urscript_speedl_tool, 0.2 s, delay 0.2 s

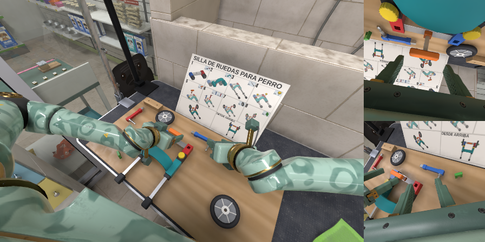R 117 430 265, -22 66 72, 97 23 9, 42. L -41 484 348, 45 65 62, -80 -1 59, 80. Base. Head 22 50. Camera 598, 0 77 64, 100 0 0

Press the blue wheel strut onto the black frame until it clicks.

speedl(in_tool([0.058, -0.023, 0.102, 0.55, 0.34, -0.27]), a=5) # right
rq_move(158) # right
speedl(in_tool([-0.029, 0.119, -0.064, 0.00, 0.00, 0.00]), a=5) # left
rq_move(70) # left
set_base([0.000, 0.000, 0.00])
set_head([0.00, 0.00])
